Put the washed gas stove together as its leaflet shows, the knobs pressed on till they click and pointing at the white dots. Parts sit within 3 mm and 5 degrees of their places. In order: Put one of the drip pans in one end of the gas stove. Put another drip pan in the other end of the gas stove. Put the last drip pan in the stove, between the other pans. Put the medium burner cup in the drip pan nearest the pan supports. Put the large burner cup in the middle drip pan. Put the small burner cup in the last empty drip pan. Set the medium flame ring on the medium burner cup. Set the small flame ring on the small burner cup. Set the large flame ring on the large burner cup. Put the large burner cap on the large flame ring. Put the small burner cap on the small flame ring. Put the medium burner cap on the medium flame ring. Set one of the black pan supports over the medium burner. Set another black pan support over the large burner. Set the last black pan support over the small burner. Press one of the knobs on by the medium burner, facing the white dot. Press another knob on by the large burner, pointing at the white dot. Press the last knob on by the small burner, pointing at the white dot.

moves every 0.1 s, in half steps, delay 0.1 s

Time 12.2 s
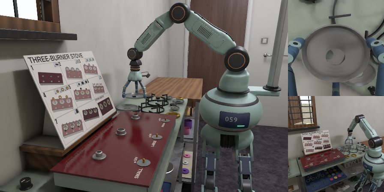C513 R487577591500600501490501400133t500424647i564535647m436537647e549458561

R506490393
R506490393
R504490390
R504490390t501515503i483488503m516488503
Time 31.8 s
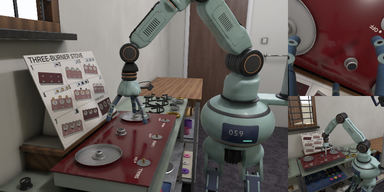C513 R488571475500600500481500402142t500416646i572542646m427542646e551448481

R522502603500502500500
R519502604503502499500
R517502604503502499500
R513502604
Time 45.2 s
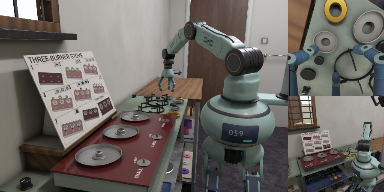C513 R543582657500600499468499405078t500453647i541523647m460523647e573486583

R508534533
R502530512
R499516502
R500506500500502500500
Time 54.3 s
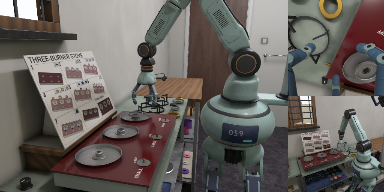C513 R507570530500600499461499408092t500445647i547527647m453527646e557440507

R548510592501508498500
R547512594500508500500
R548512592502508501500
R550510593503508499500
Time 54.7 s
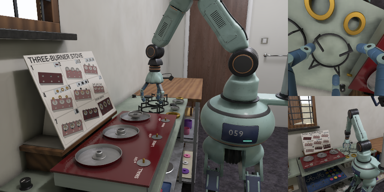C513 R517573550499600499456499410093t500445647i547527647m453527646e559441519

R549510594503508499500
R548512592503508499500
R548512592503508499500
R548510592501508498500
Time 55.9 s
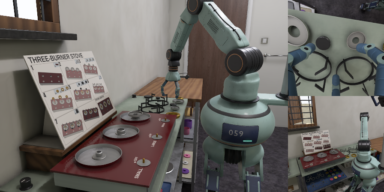C513 R548580612500600499441499420093t500445647i547527647m453527646e572453558

R546514591503506499500
R545516588502506501500
R541520576
R530526559503502499500
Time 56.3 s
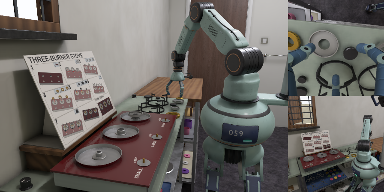C513 R558584630499600499438499422093t500445647i547527647m453527646e578461570

R517526533503502499500
R505524510
R500514500
hold
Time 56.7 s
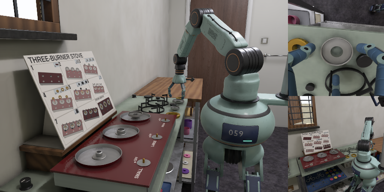C513 R560588635500600500437500422093t500445647i547527647m453527646e578466574

hold
hold
R500510500
R500522500
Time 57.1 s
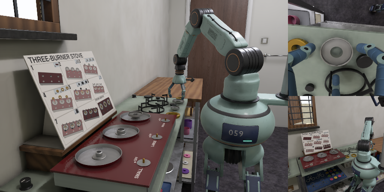C513 R560589635500600500437500422093t500445647i547527647m453527646e578466574

R498530499
R498530499t500505500i496497500m505498500
R500524500
R500516500t500505500i496497500m505498500
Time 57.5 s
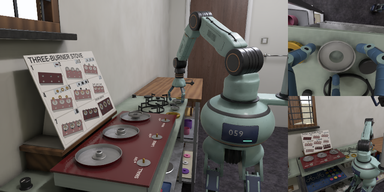C513 R560595635500600500437500422089t500448647i545526647m455526646e577469576

R500508500t500505500i496498500m504497500
Rt500505500i496498500m504497500
Rt500505500i499500500m504497500
Rt500501500m500500501
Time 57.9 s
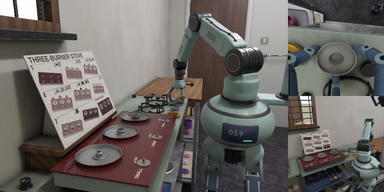C513 R560596635500600500437500422078t500454646i541524646m459523647e577471577

Rt500505499i493496499m507496499
Rt500510499i486492498m514492498
R500498500t500514497i481489496m519489495
R499484497m518490496
R497470492
R489464468
R483464440t500513498
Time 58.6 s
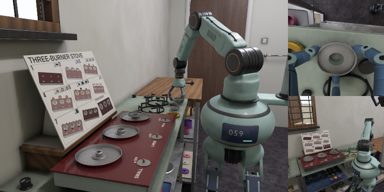C513 R559592633500600500437500422076t500455646i541523646m460523646e577466573

R475468415
R471474405
R469478400
R468482401
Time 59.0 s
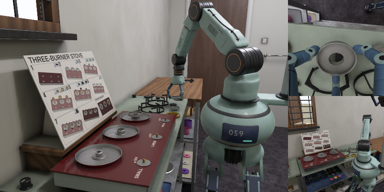C513 R555586617500600501437501422076t500455646i541523646m460523646e574457564

R466484401
R464484400
R464484400
R463484402
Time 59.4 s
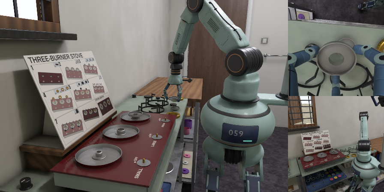C513 R547582595500600501437501422076t500455646i541523646m460523646e569448550

R463484402
R461484401497500501500
R460484400
R459484402
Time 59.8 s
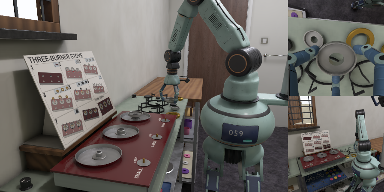C513 R539579571500600501437501422076t500455646i541523646m460523646e565441532

R458484404
R458482404
R456482403
R454484403
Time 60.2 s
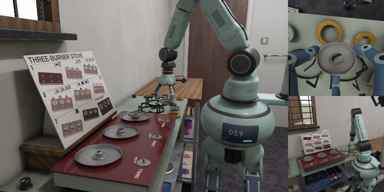C513 R530575549500600501437501422076t500455646i541523646m460523646e563437517

R454484404
R452484404
R452482404
R452482404
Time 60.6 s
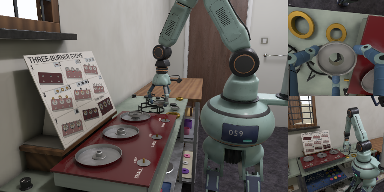C513 R522572531500600501437501423076t500455646i541523646m460523646e563436507

R451484406
R449484407
R447482406
R447482406i482491496
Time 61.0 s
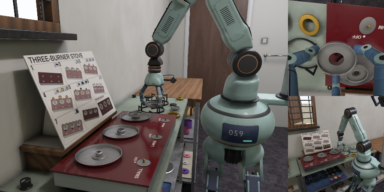C513 R510568508500600501437501422076t500455646i541523646m460523646e563437494

R447484406
R445484405
R444484407
R444484407
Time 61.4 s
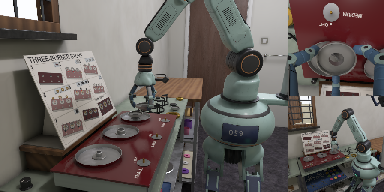C513 R499564487500600501437501423076t500455646i540523646m460523646e560440486

R444486407
R445490410497500501500
R446500412
R449512418
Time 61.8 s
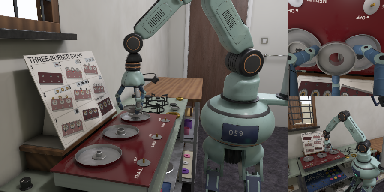C513 R488562467500600501437501423076t500455646i540523646m460523646e554447478

R459530439
R473544459
R486542482
R496530494
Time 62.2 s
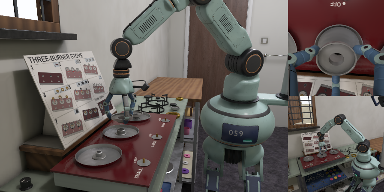C513 R480568455500600501437501422076t500455646i540523646m460523646e548453473

R500514500
hold
hold
R500500500
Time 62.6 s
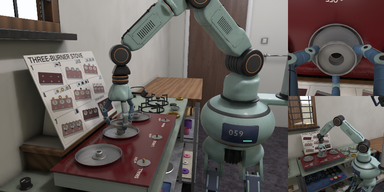C513 R480572455500600500437500422076t500455646i540523646m460523646e546456472

hold
R500504500
R500506500
R500506500
R500506500
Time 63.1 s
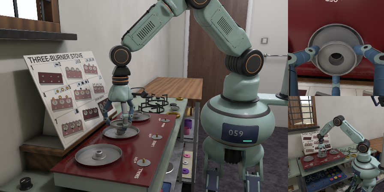C513 R480573455500600500437500422076t500455646i540523646m460523646e546456472

R500508500
R500510500
R500512500
R500512500
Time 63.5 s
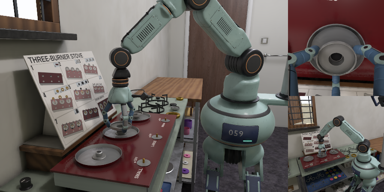C513 R480575455500600500437500422076t500455646i540523646m460523646e545457472

R500510500
R500510500
R500508500
R500506500t500510499i487493498m514493498
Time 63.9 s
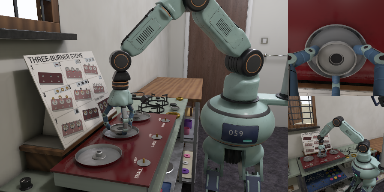C513 R480578455500600500437500422076t500455646i540523646m460523646e544458472

Rt500503500i495498500m505498500
Rt500499500i501501500m499501500
Rt500497500i503502500m497501500
Rt500495500i504502500m496502500
Rt500491500i507504500m493504500
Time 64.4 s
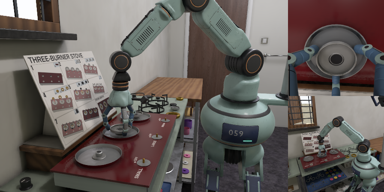C513 R480578455500600500437500422082t500452646i543525646m457524647e544459472

Rt500493500i504502500m495503500
Rt500496500m497502500
hold
hold
R500482500
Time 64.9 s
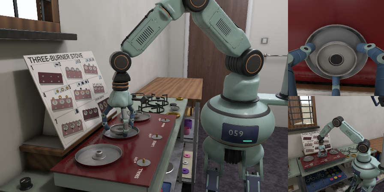C513 R480578455500600500437500422093t500445647i547527647m452527647e544459472

R503464503
R511450517
R518444535t500507500i495497500m505497500
R530454561t500513500i490494500m510494500
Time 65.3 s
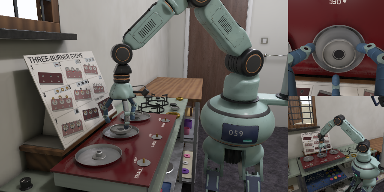C513 R482568458499600500437500422092t500446647i546527647m453527647e549452475

R543474583i490494500m510494500
R547492594t500502500i496498500m504498500
R548504596t500506499i490495499m509495499
R548510596t500502500i497499500m503499500
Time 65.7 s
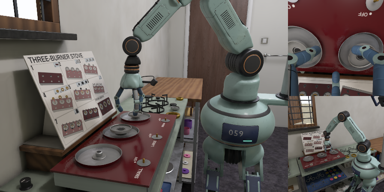C513 R490565475499600499437499422072t500456647i538522647m461522647e555445481

R549514594t500508499i492495499m509495499
R551516595t500499500i502501500m499501500
R549514594
R549514594
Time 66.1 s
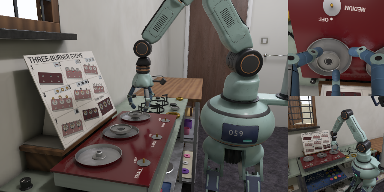C513 R502568499499600499437499422063t500460646i534520646m466520646e559440492

R548514596
R550516597
R550516597
R548514596
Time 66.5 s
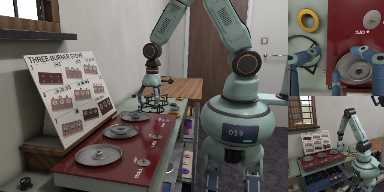C513 R511571517499600499437499422067t500458646i535521646m464521646e560438499

R547514594
R549516594
R550516597
R550516597503500499500
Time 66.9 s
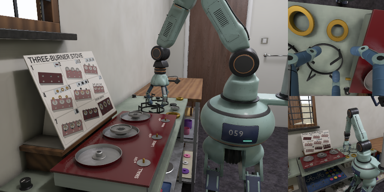C513 R522574538499600499437499422067t500458646i536521646m464521646e561438511

R548514596
R548514596
R548516596
R548516596
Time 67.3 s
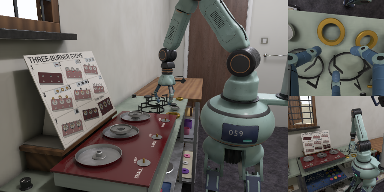C513 R533577559499600499437499422067t500458646i536521646m464521646e563440524

R548516596
R548518596
R547520594
R541524583
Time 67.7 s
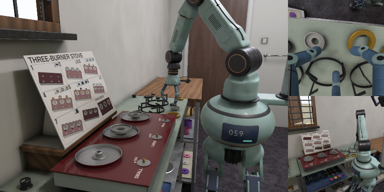C513 R545582582499600499437499422067t500458646i536521646m464521646e567445543

R532528566
R518530537
R506526513503500499500
R499516502
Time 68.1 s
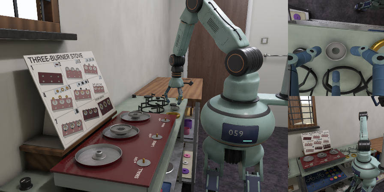C513 R549587591500600499437499422067t500458646i536521646m464521646e568449551

hold
hold
hold
R500510500
R500520500
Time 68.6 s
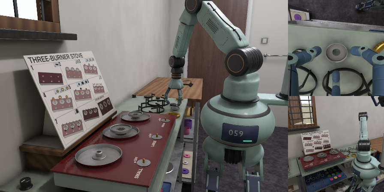C513 R549589592500600500437500422067t500458646i536521646m464521646e567451553

R500528500
R500530500t500504500i496498500m504498500
R500524500
R500516500t500504500m504498500
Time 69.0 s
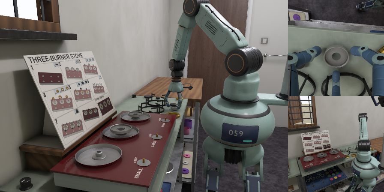C513 R549595592500600500437500422064t500460646i534520646m466520646e565455556

R500508500t500504500i496498500m504498500
R500502500t500504500i496498500m504497500
Rt500504500i497498500
R500500500t500504500i496498500m504498500
